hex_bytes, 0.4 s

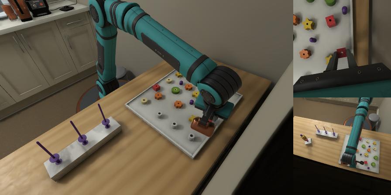R 220 483 378, 20 94 28, 82 0 -58, 27. Camera 540, -4 70 72, 100 6 0

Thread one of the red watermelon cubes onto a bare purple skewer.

5D95664E96D2801B17C73
